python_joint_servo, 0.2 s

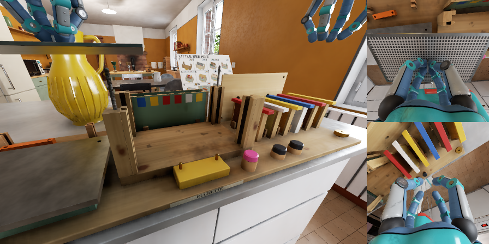R joints 112 95 -94 107 -66 95 21, 389 -415 264, 0 0 -100, -98 -21 0, 30, tips 0 -22 123, 21 0 123, 0 22 123, -21 0 123. L joints 106 42 -76 96 -69 92 30, 419 74 242, 0 0 -100, 68 -74 0, 4, tips 0 8 123, 9 0 123, 0 -9 123, -8 0 122. Torso joints 481. Base. Head -17 24. Camera 165 -27 208, 87 -27 -41, -30 -96 0
right.servo_j([1.946, 1.654, -1.647, 1.873, -1.156, 1.650, 0.368])
right.gripper.move(0.030)
right.move_thumb(0.000, -0.022, 0.123)
right.move_index(0.021, 0.000, 0.123)
right.move_middle(0.000, 0.022, 0.123)
right.move_ring(-0.021, 0.000, 0.123)
left.servo_j([1.856, 0.728, -1.319, 1.672, -1.206, 1.609, 0.516])
left.gripper.move(0.004)
left.move_thumb(0.000, 0.008, 0.123)
left.move_index(0.009, 0.000, 0.123)
left.move_middle(0.000, -0.009, 0.123)
left.move_ring(-0.008, 0.000, 0.122)
torso.move(0.481)
base.move(0.000, 0.000, 0.000)
head.move(-0.300, 0.419)

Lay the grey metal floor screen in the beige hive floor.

right.servo_j([1.943, 1.655, -1.649, 1.875, -1.157, 1.646, 0.368])
right.move_middle(0.000, 0.021, 0.123)
left.servo_j([1.835, 0.700, -1.286, 1.653, -1.229, 1.634, 0.528])
left.gripper.move(0.000)
left.move_thumb(0.000, -0.003, 0.116)
left.move_index(-0.007, 0.002, 0.114)
left.move_middle(0.001, 0.006, 0.115)
left.move_ring(0.007, 0.002, 0.113)
torso.move(0.482)
base.move(0.000, 0.000, 0.001)
head.move(-0.298, 0.419)
